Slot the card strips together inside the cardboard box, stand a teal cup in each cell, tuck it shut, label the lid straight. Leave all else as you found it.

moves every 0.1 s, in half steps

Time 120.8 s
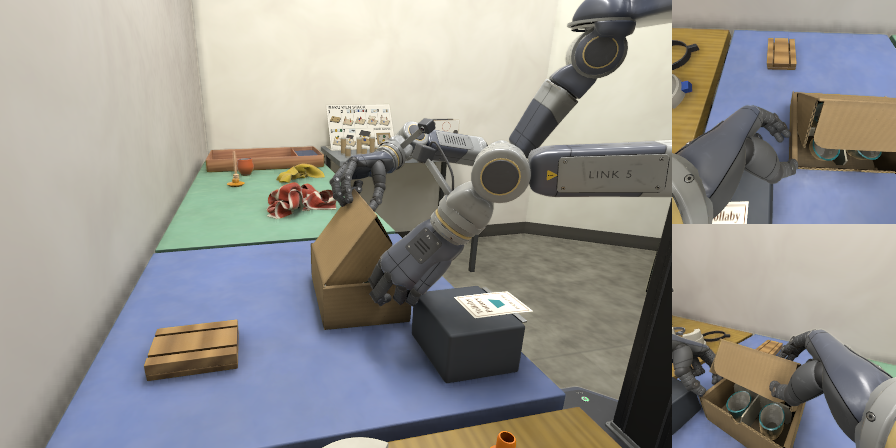C518 R512549439488571430412460474037t517523624i524574625m506578625r490541560l479540554e607545515 L524571397496581559583469547036t515479624i523428626m506428625r490460566l478461559e621519348

R510516501499500514500
R520530502496500528500 Lt494490499
R524536502493500532500t498504499i500496499m500496499
R523536503494500534500
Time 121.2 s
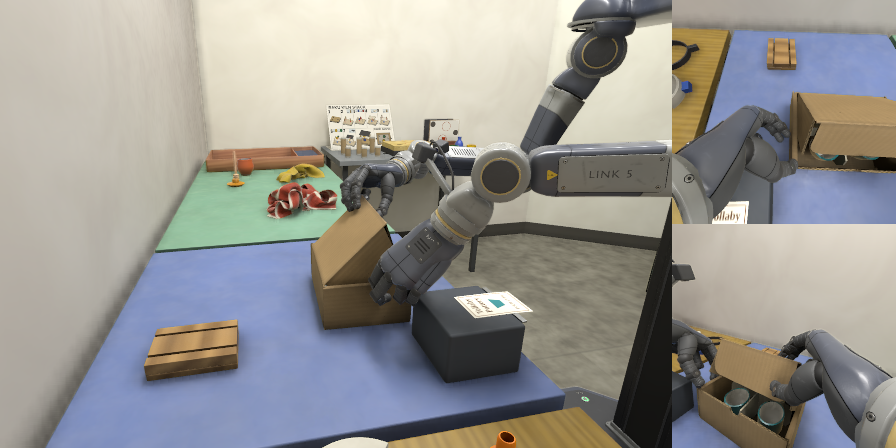C518 R515554439475565428422443475036t517524624i524574625m506576625r490541560l479540554e616549513 L524571397496581559583469547036t515479625i523428626m506428625r490460566l478461559e621519348

R520538502494500534500m500497500 Lt494490498
R518540503494500534500i500495500
R515540503496500533500t499505499
R513538502495500531500t499506499m500498499
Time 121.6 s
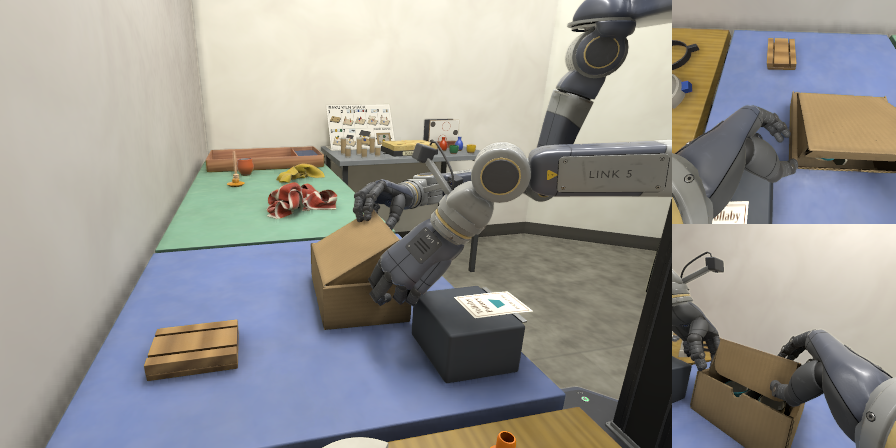C518 R519561440460554426438424478034t517524624i524573625m506575625r490541560l479540554e626554507 L524571397497581559583469547036t515479625i523428626m506428625r490460566l478461559e621519348

R505526501497500518500t499508499i499494499m500497499r499501499l500500499 Lt494490498
Rt500509499i499493499r499501498l500501498
R503498501501500490500m500496500r500501497
R506492503503500477500t499506499i499495499m500497500l500501498
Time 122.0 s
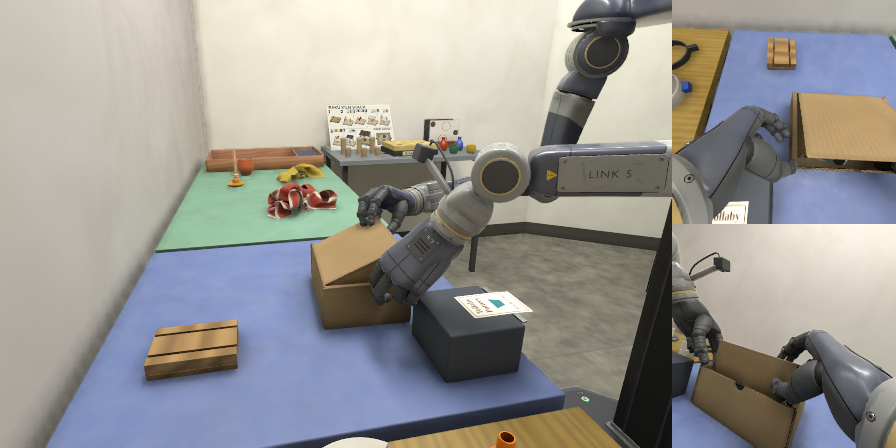C518 R520563440460554426438424478029t517528624i524571625m506574625r490542558l478541552e628554505 L524571397497581559583469547036t515479625i523428626m506428625r490460566l478461559e621519348

R506488503504500475500t499501499i499497499m500499500e499498522
R506488503504500479500t499499500i500498500l501500500 Lt494489498
R504492502502500487500t499499500i500499500m500500499r500499502l501499502 Lt494489497
Rt498499500m500499500r500499503l501499503 Lt494488497
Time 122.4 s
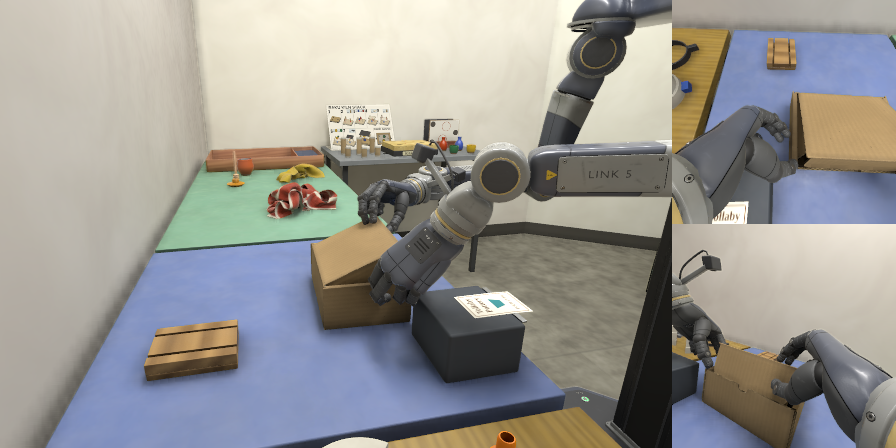C518 R521561440467560427429433477030t516526624i523570625m506573624r490542558l479541553e628554509 L524571397497581559583469547036t515479624i523428626m506428625r490460566l478461559e621519348

Rt499495501i500503500m500499501r500498509l501498507
Rt499495501
hold
Rl500500502
hold
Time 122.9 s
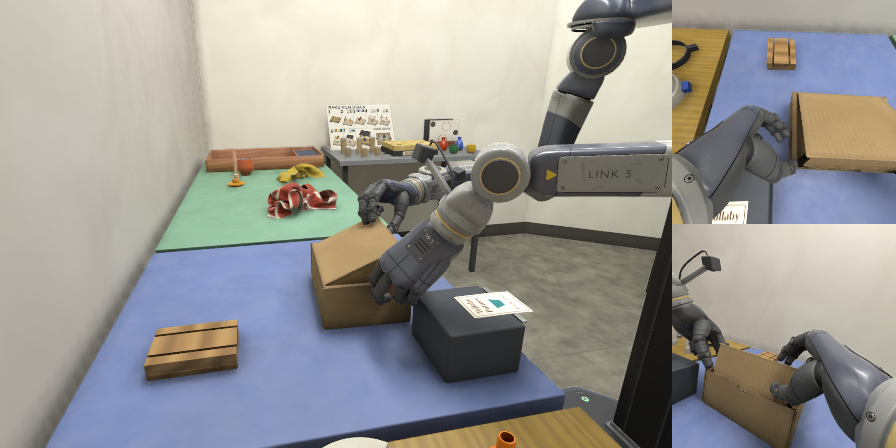C518 R521561440467560427429433477036t515522625i523572625m506573625r490540566l479539559e628554509 L524571397497581559583469547036t515479624i523428626m506428625r490460566l478461559e621519348

R500500500 L500500500500500500500
hold
hold
Lt500497500
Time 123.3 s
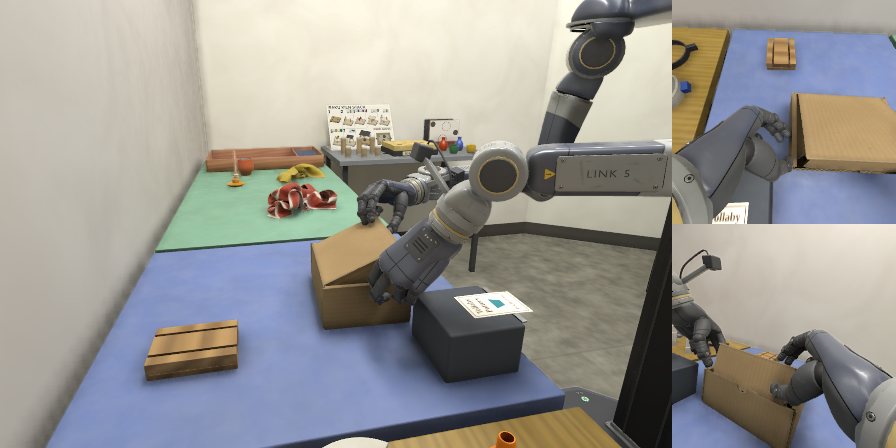C518 R521561440468560427429433477036t515522625i523573625m506573625r490540567l479539560e628554509 L524571397497580560583468547029t510472623i523428626m506428625r490460566l478461559e621519348

Lt501498501
R503500501t500495500i500504501m500504500 L503502501t502502501i501499500m500498500
R504504502501500497500m500505500 L501496502t502504501
R506508503i500504500 L504488502t503505501
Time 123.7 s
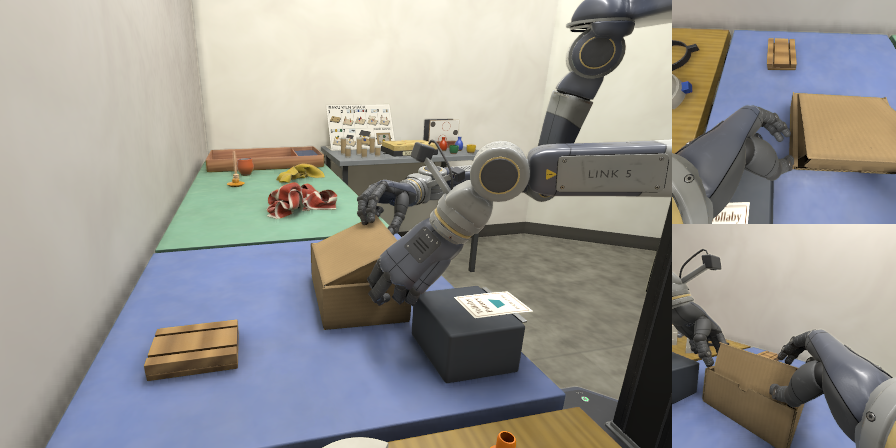C518 R521562440468560427429434477042t515518625i524576626m506576626r490540567l479539560e628554509 L524571397497581559583469547031t512472624i524427626m507427626r490460566l478461559e621519348

R511510503501500495500m500501500 L511476503t503506501
R514516504501500490500 L519468501t502505501
R515522503502500487500 L525464499498500501500t501504500
R514526504502500487500m500496499 L528464500496500505500
